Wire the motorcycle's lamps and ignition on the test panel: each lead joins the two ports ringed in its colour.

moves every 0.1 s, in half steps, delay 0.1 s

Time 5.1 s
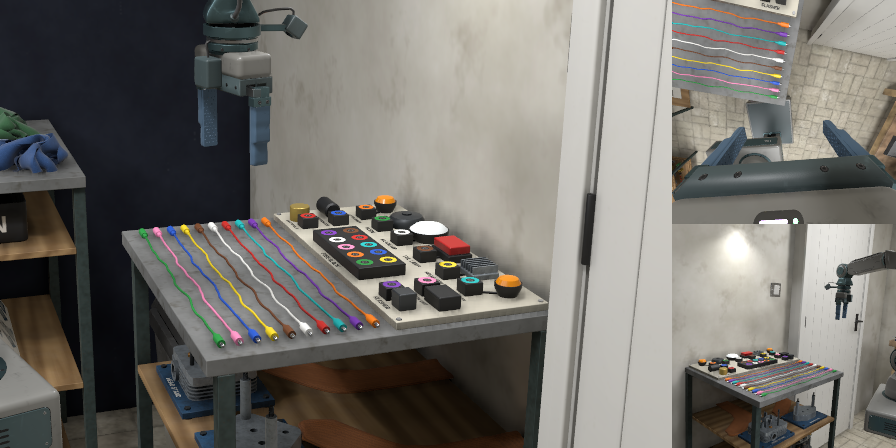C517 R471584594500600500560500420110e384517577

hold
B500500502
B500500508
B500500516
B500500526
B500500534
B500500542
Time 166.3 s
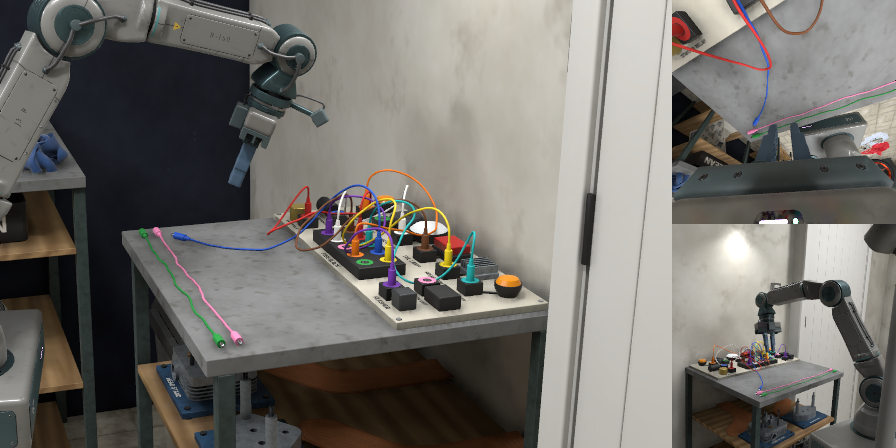C517 R459621695457590502497501400018e406552655

R420550566520566560500
R421556565522560552500
R434562555518542536500
R448564543509524518500
R467556528
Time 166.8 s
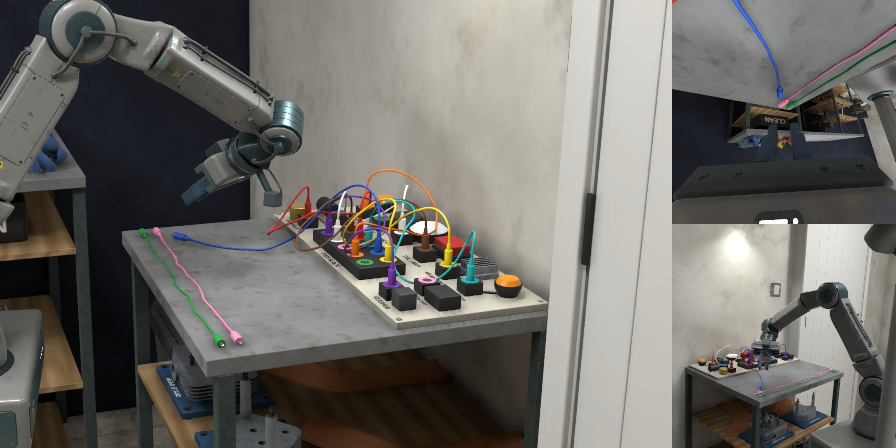C517 R438635711432558544446500416018e410554655

R482544514501502502500
R495526503e505508513
R498512501
hold
hold
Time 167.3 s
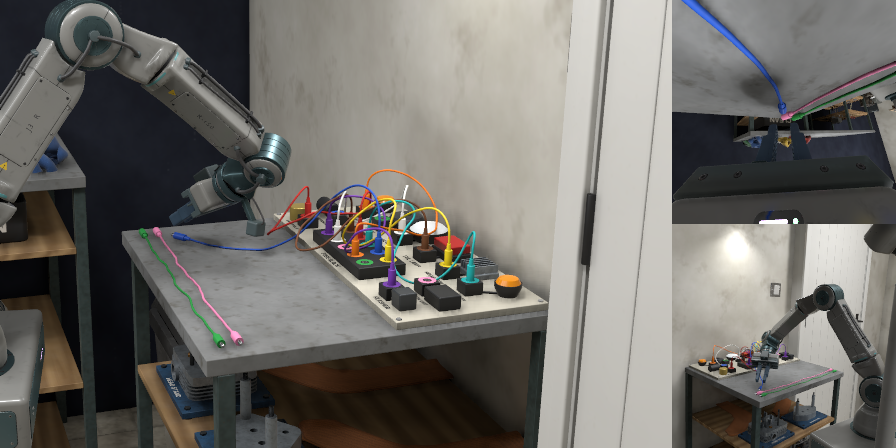C517 R434642714432557546444500417018e411555657

hold
R500510500
R502522499502498499500
R502530499
R500530500
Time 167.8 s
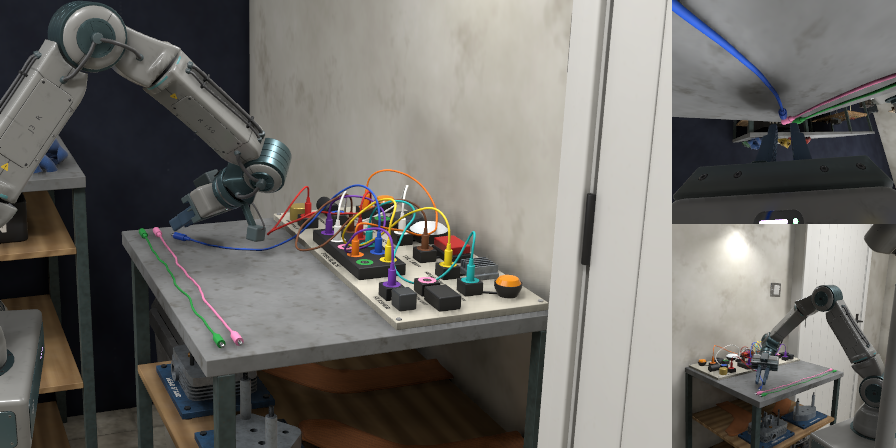C517 R435646714431557545445500416018e413557658

R500524500
R500516500
hold
hold
R499500498500500500482
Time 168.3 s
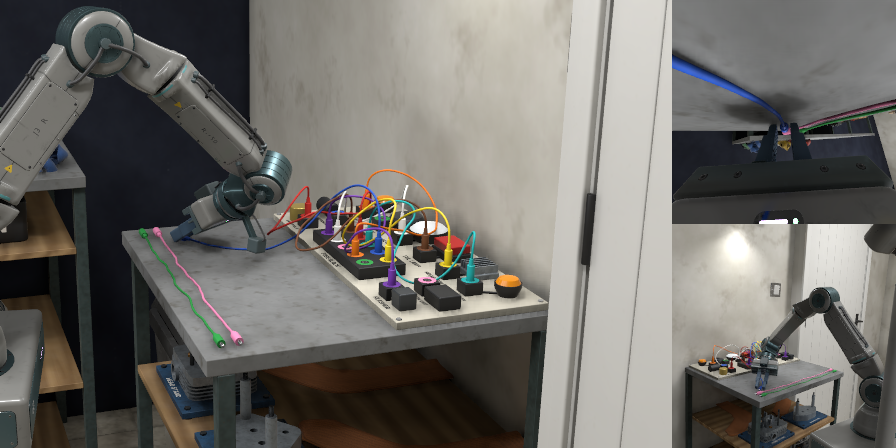C517 R435650714432557545445501416018e414558659

hold
hold
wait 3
R502486499
R504468495
R511446494499500498500
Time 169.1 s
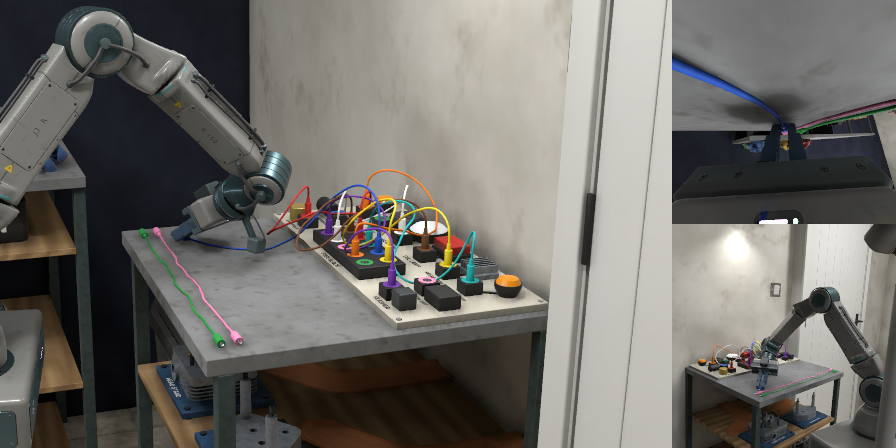C517 R435649714431557545445500416011e414558659

R520430494495500494500
R537412501484500477500
R552404509471500457500
R573410523459500438500
R591424532452500428500
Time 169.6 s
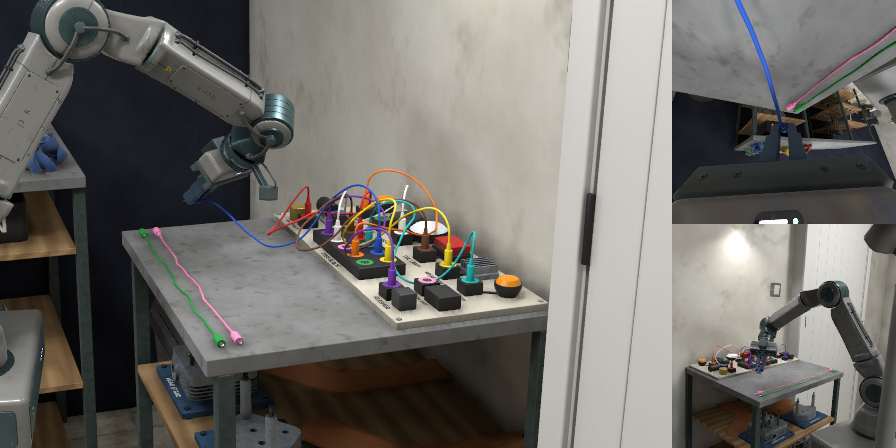C517 R442630714441571538445500416011e404551655

R604440541450498425500
R611450541451494422500
R619464542450490420500
R624476539451488419500
R629498537454486420500e491552595
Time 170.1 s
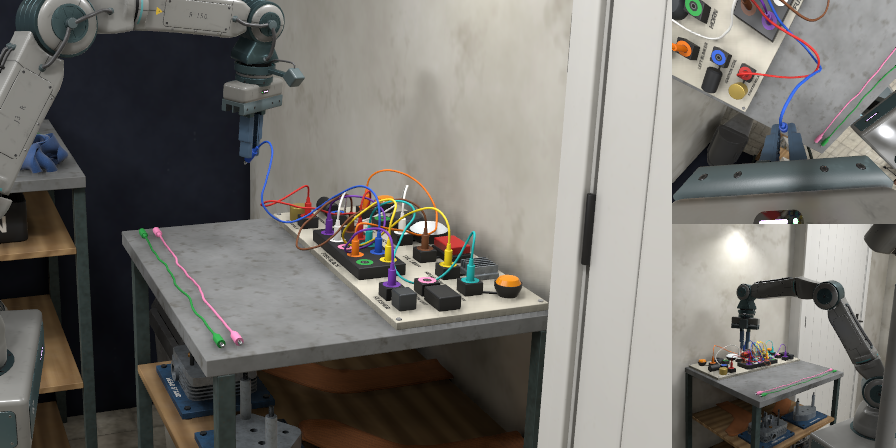C517 R471614724507600496449500414011e399556672

R628518535459484425500e491558590
R613550532469484444500e506560573
R593578526483488468500
R566588515494492488500
R542582512
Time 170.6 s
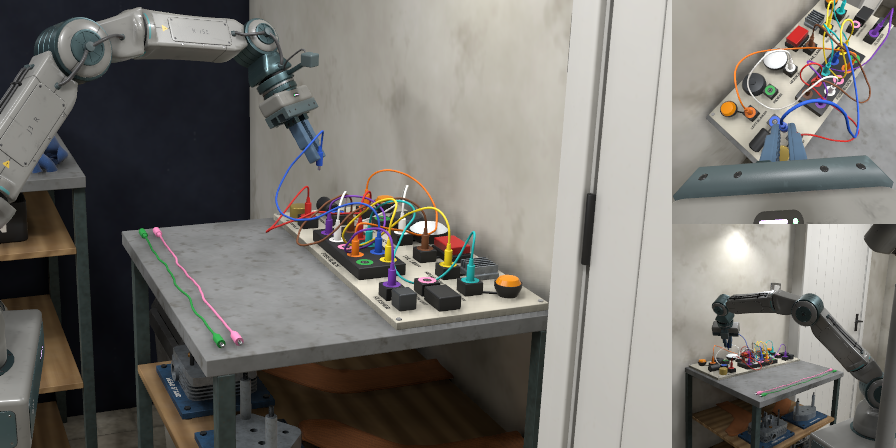C517 R496622732551582476458499409011e400568687

R523564506
R513546504
R505524502
hold
hold
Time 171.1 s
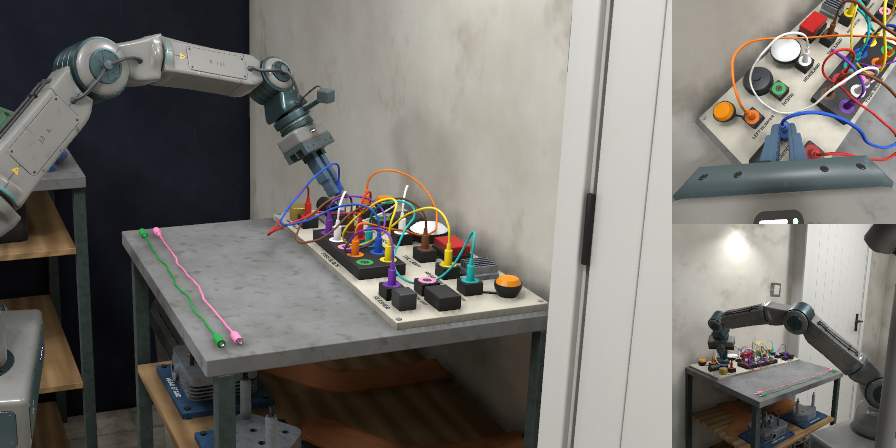C517 R503636734553581476460499408011e405575691

hold
hold
hold
R501508497
R501516497
